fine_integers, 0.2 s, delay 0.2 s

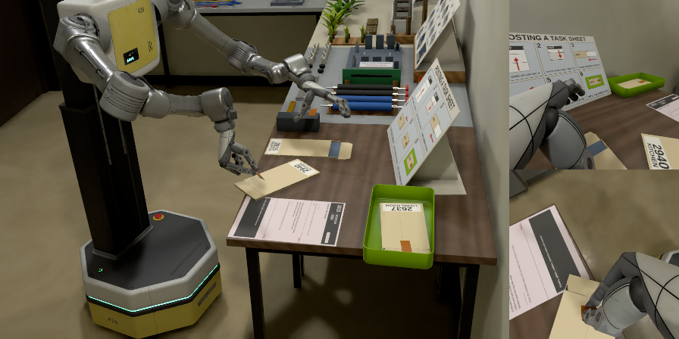R 605 -143 63, 67 30 -67, -39 -63 -67, 0, tips 17 39 134, 19 52 135, 7 48 70, -11 46 62. L 696 161 105, 17 -61 -77, -98 0 -21, 104, tips 6 39 115, 25 -142 112, 6 -143 112, -11 -143 108. Base. Camera 1434 -1561 1000, -43 75 -49, 88 46 -7
60496,-14335,6275,-22944,8570,-7672,0,1672,3923,13372,1863,5172,13452,691,4840,6970,-1089,4559,6218,69590,16075,10479,18377,-19663,8537,10370,570,3917,11493,2468,-14191,11152,641,-14279,11218,-1125,-14307,10828,0,0,0

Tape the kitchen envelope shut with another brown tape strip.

60246,-14825,5277,-22917,8611,-7712,0,1775,4446,13284,1961,4892,13358,692,4841,7003,-1091,4594,6190,69598,16090,10471,18374,-19655,8547,10370,607,3950,11534,2472,-14204,11143,624,-14282,11244,-1121,-14309,10861,-4,-11,-6
